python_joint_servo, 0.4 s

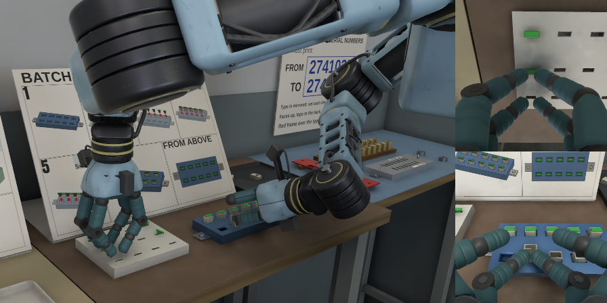R joints 48 7 -116 99 -11 -112 -147, 380 -20 54, 87 -23 -44, -26 -96 -1, 37, tips 19 -26 111, 19 27 111, -19 7 128, -19 -9 129. L joints 65 42 -89 89 -109 74 -58, 481 201 39, 0 0 -100, -29 -96 0, 5, tips 18 11 131, 19 -11 131, -19 -10 131, -19 10 131. Torso joints 782. Base. Camera 2 727 394, 46 -84 -27, -86 -50 8
right.servo_j([0.846, 0.120, -2.028, 1.736, -0.188, -1.953, -2.566])
right.gripper.move(0.037)
right.move_thumb(0.019, -0.026, 0.111)
right.move_index(0.019, 0.027, 0.111)
right.move_middle(-0.019, 0.007, 0.128)
right.move_ring(-0.019, -0.009, 0.129)
left.servo_j([1.127, 0.741, -1.559, 1.551, -1.901, 1.283, -1.007])
left.gripper.move(0.005)
left.move_thumb(0.018, 0.011, 0.131)
left.move_index(0.019, -0.011, 0.131)
left.move_middle(-0.019, -0.010, 0.131)
left.move_ring(-0.019, 0.010, 0.131)
torso.move(0.782)
base.move(0.000, 0.000, 0.000)

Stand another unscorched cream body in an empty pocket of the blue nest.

right.servo_j([0.696, 0.055, -2.064, 1.529, -0.479, -2.017, -2.585])
right.gripper.move(0.036)
right.move_index(0.019, 0.026, 0.110)
right.move_middle(-0.019, 0.003, 0.126)
right.move_ring(-0.019, -0.004, 0.127)
left.servo_j([1.128, 0.741, -1.559, 1.550, -1.901, 1.283, -1.007])
left.move_index(0.019, -0.011, 0.132)
left.move_ring(-0.019, 0.011, 0.131)
